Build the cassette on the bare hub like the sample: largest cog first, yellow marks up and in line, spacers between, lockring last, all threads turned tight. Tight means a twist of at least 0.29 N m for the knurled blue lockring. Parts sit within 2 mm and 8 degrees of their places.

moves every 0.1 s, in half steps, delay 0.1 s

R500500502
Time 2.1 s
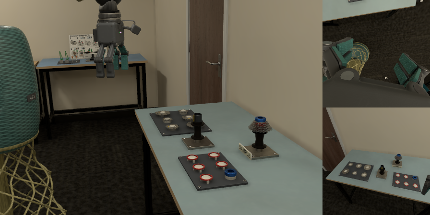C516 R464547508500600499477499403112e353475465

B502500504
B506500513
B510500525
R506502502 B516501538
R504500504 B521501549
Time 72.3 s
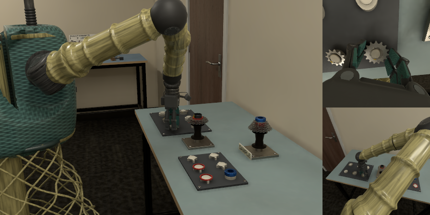C516 R511632633500600500476500403063e506509532

hold
hold
R500478500498496500500
R500452498498492500500e485482483
R505426492500488500500e475478462
R511410483500482498500e466478449
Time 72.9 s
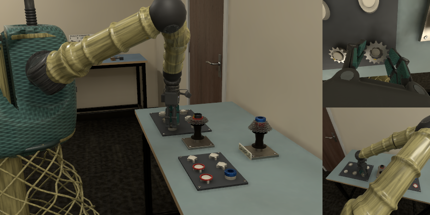C516 R511627633500600500479500402063e504507530

R523406464500480500500e457484433
R532414448500480500500e454494422
R543432429500480500500e454512414
R552452416498480500500e458526415
R557472408498480500500e460540417
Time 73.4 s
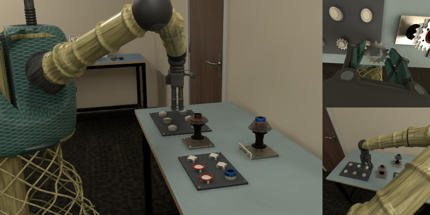C516 R518604622500600501497501400063e493505511

R559488406498480500500e464546425
R557498410498480500500e467548433
R550504420498482498500e470544444
R537512441498484498500e481534462
R521516463498488500500
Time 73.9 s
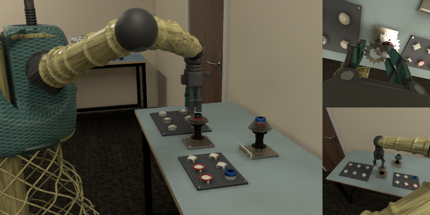C516 R533600597500600501515501401063e483517490

R511512485498494500500
hold
hold
hold
hold
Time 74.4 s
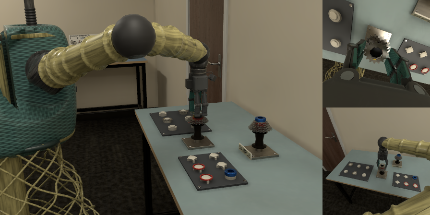C516 R536603592500600500521500402063e481520488

hold
R500504500
R500508500
hold
R500504502
hold
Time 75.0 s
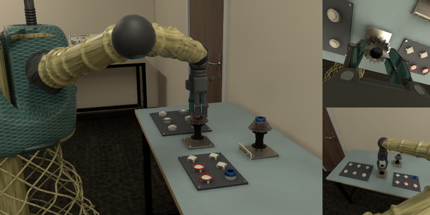C516 R536604592500600500521500402063e482520488

R498502504
R498502502
R496502500
R498502498
hold
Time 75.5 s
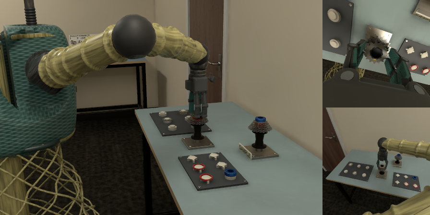C516 R536604592500600500521500402063e482520488

R500502500
hold
R500506500
R500508500
R500508500
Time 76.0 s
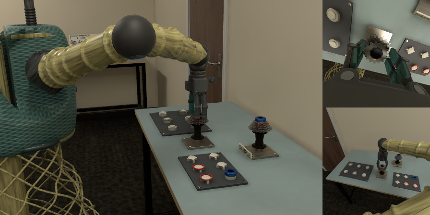C516 R536605592500600500521500402063e482520488

R500508500
R500508500
R500508500
hold
hold
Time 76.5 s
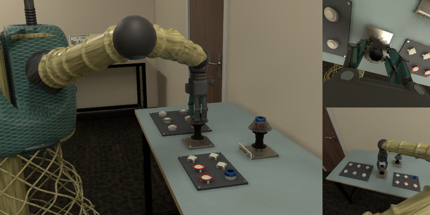C516 R536607592500600500521500402063e482521488

hold
hold
R500500500500498500511
hold
hold
hold
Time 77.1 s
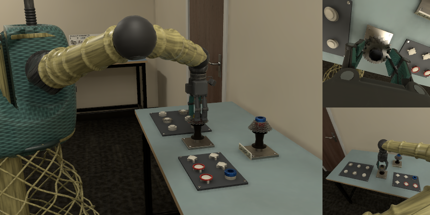C516 R536608592500600500521500402073e482521488

hold
R500498502
hold
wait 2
R498478500
R499458490498500498492e485502485
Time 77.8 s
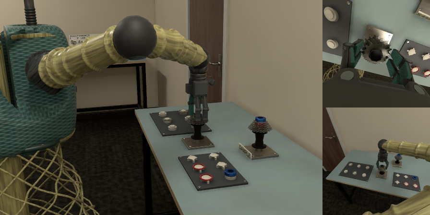C516 R536607592499600500522500402074e482521488

R495460456
R492476417500500500491
R490490393
R490500389500502500494
R490508393
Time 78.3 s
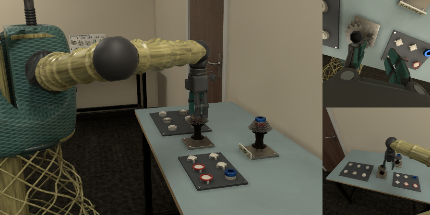C516 R534600573501600501521501402056e470532474

R490512399
R490518399e439636457
R490526393e434624469
R490542391e426608472
R491554401496500500497e433594483
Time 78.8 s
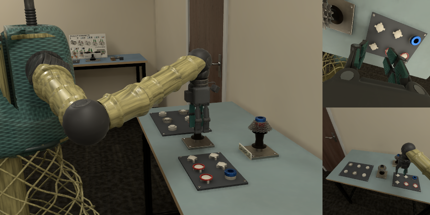C516 R532605545500600501521501402053e451569460

R492570423
R494580445
R494570469
R495550490
R498526500
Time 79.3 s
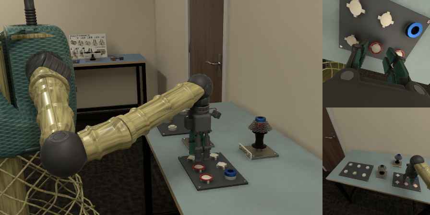C516 R530623528500600500521500402050e436588456

hold
hold
hold
R498500502
hold
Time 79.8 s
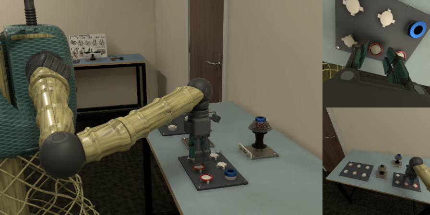C516 R530625529500600500521500402050e436588456

hold
hold
hold
hold
hold
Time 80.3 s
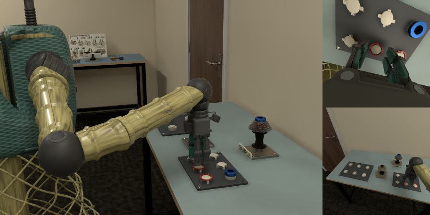C516 R530625528500600500521500402050e435588456

R500500500
hold
hold
R498510502500500500497
R498522502
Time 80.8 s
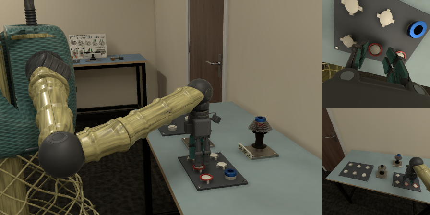C516 R530626528500600500521500402050e435588456

R500524502
R500520500e498508502
R500512500e498510502
hold
hold
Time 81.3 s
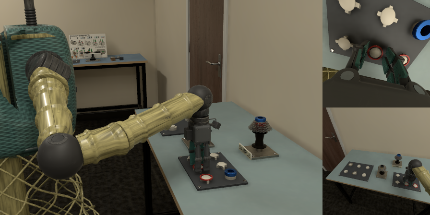C516 R530631528500600500521500402047e434590456

R498498502500500500481
hold
hold
hold
hold
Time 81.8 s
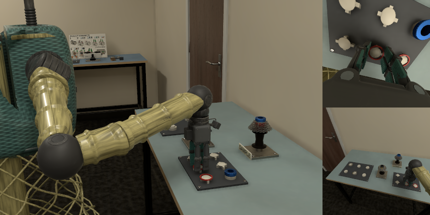C516 R530631528500600500521500402038e434590456

hold
hold
hold
R500496504
hold
hold
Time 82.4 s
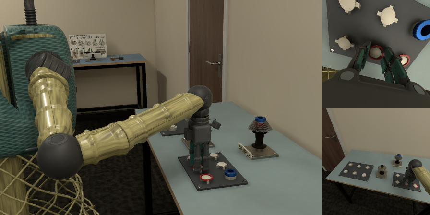C516 R530631528500600500521500402038e434590456

R498498502
hold
hold
R500480502
R500458504
R499436512
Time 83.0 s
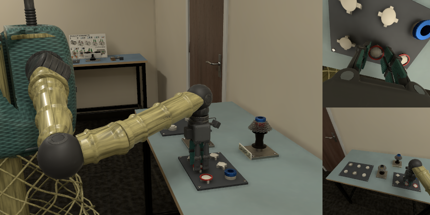C516 R530629529500600500521500402038e435589456

R502422524
R503418544
R503422562
R506436579
R507448589
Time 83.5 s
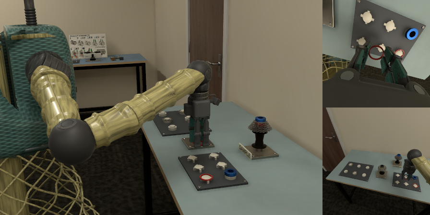C516 R531610537501600500521500402038e444578458

R507462597
R507470599
R506480601
R506486601
R508492601
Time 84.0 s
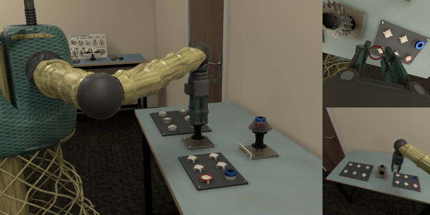C516 R533600563500600499521499402038e462550466

R509498599
R507502593
R506504583502500500500
R503510560
R503514536
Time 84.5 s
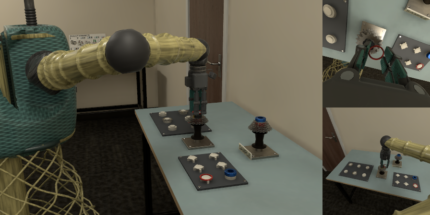C516 R535599588500600499521499402038e479527483

R503510514
R500504504
hold
hold
hold
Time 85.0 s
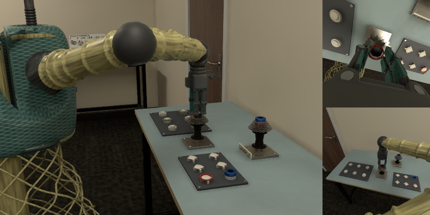C516 R536602593500600500521500402038e482524487

hold
hold
R500504500
R502508500
R500508500
R500506500
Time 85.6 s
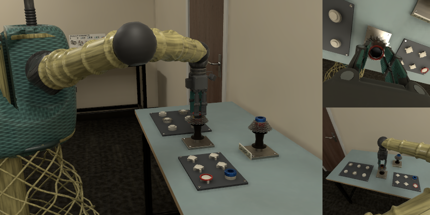C516 R536603593500600500521500402038e482525487

R498506500
R500510500
R500512500
R500510500
hold
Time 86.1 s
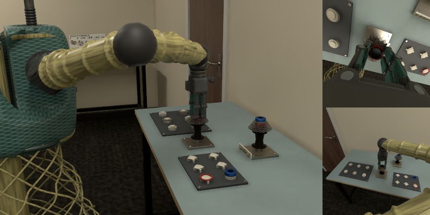C516 R536605592500600500521500402038e482525487

hold
hold
R500500502500500500511
hold
hold
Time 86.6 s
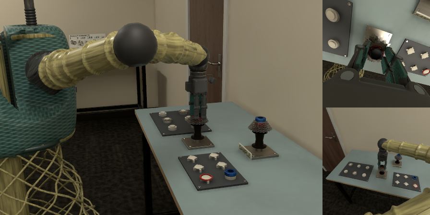C516 R536606592500600500521500402048e483525487

hold
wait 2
R500480506500498500500
R499462516500494500505
R494464550500486500500
R490478585500480500504e541456565
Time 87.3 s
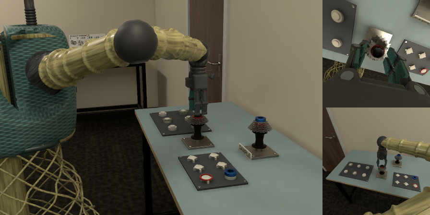C516 R536601595500600500524500403054e483523488

R490490608500476500500e552452584
R490496610500474500504e553456592
R490498610500474500500e551462596
R490502610502474500503e547470598
R490504612502474500500e543474597
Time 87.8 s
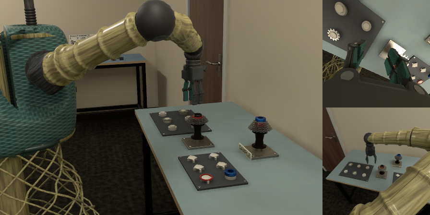C516 R533599623500600499546499411064e496511511

R490504612502476500503e543484599
R490508612502476500500e541492601
R490512610502474498500e535492601
R490516610502474498500e532496605
R490518610502474500500e528504602
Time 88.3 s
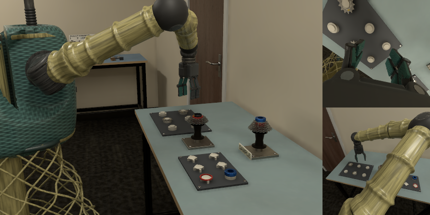C516 R531601654500600499566499425068e507506539

R490524606502474500500e526512602
R492532604502476498500e524520602
R493544600502476498500e523526600
R491556594502474500500e521536596
R494566576502474500500e518542578
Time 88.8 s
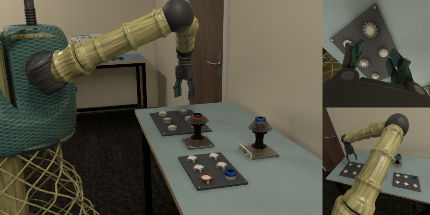C516 R528610682500600499582500443068e515510568

R496572554502476498500e515544561
R498562530502480498500e513540535
R501544510502484498500
R502522500502490498500
hold
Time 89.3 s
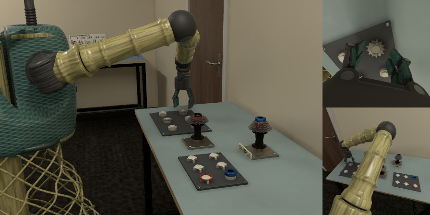C516 R528626693500600500591500459068e519520582

R500500500500500500500
hold
hold
hold
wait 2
R500512502500500500496
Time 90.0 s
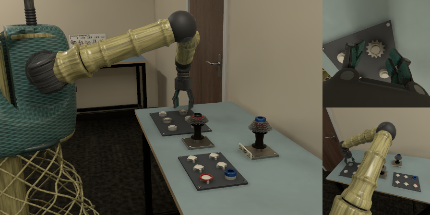C516 R528626693500600500592500460068e519520582

R500522504
R500526504
R500520502
R498512500
hold
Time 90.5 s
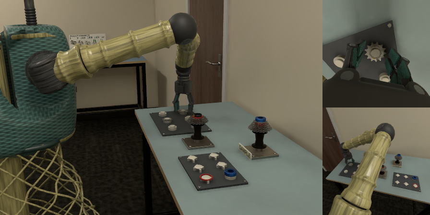C516 R528631693500600500592500460064e519522584

hold
R500500502500500500481
hold
hold
hold
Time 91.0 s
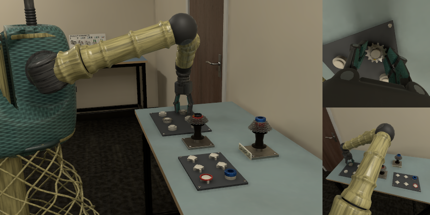C516 R528632693500600500592500460054e519523584

hold
hold
R500478498500504500500e499494492
R500454494500508500500e493476483
R500430480500516500500e488460467
R501418460500522500500e486454447
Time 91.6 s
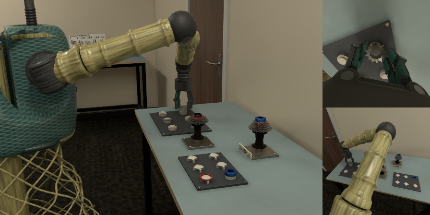C516 R528625692500600500590500456054e519520582

R505422436500524500500e483454427
R508434416498526500500e481460412
R509448402498526502500e479470402
R508458398498524502500e478478398
R508468396498524502500e476484398
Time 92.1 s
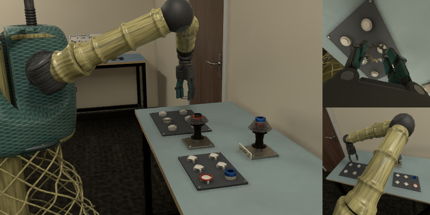C516 R529607671501600501577500436054e514509561

R510476392498526502500e472490396
R510482390500526500500e470498395
R508486390498526500500e468504395
R508488390498524502500e464510397
R510492390498524502500e459514399
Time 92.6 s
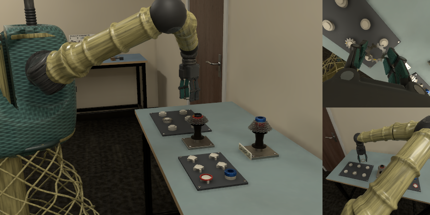C516 R532601642501600501559500420054e506507532

R510494390498526500500e457520399
R508496388498526500500e453526400
R508500388498526500500e451532404
R510502390498524500500e449540406
R510502398498524502500e450542414
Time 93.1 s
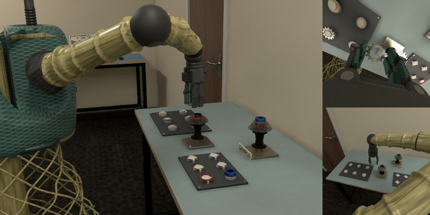C516 R534600612501600501539501408054e493514504

R507506406498524502500e453544426
R505510432498522500500e466534447
R503514456498516500500e480524470
R503510480498510500500e491510487
R500504496498504500500e498506496
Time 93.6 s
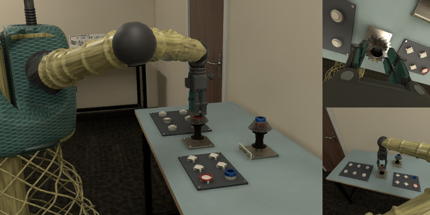C516 R536602593500600501521501402054e482524487

Re502500502
hold
hold
hold
R500502500
R500506500
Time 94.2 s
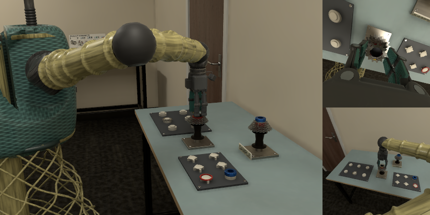C516 R536603592500600500520500402054e482525486

R500508500
R502506500
R500502502
R498500504
hold
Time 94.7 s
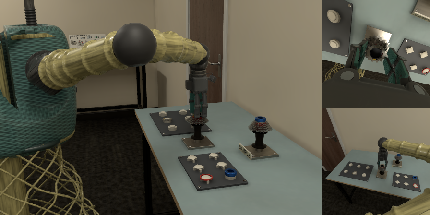C516 R536604592500600500520500402054e482525486

R496502502
R496502500
R500500498
R500500498
R500502500
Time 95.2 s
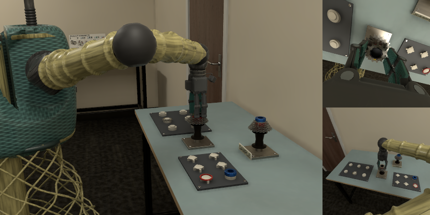C516 R536604592500600500520500402054e482525486

hold
R500506500
R500508500
R500506500
R500504500
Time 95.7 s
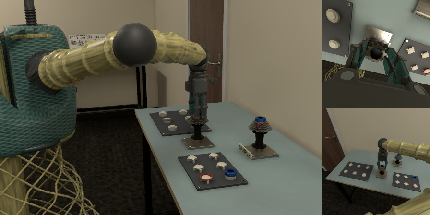C516 R536606592500600500520500402054e482525487

hold
hold
hold
R500500500500500500511
hold
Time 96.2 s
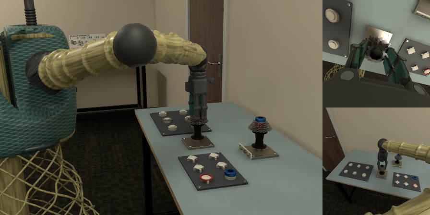C516 R536606592500600500520500402054e482525487

hold
hold
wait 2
R500480496
R499464486500498500496
R497466456
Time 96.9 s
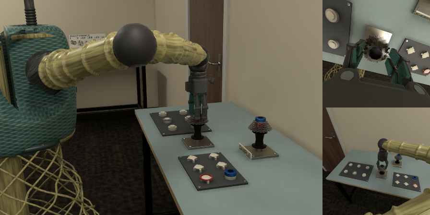C516 R536605592500600500520500402065e482525486

R498478422500500500493
R498490400
R498498394498500500497
R498502396
R498504396498500500497
